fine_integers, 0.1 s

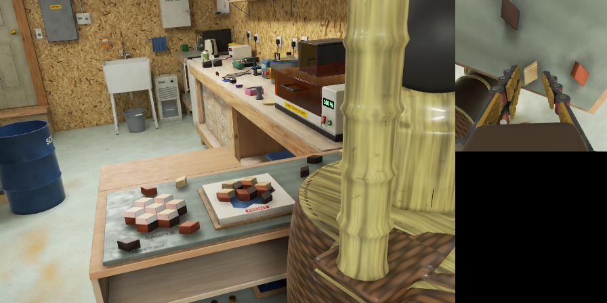R 332 -351 64, 0 0 -100, 13 -99 0, 38. Base. Camera -221 449 499, 80 -49 -35, -55 -83 -7
33171,-35131,6443,-31337,-2016,53,3777,0,0,0

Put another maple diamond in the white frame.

33238,-35055,5256,-31324,-2134,64,3777,4,10,0
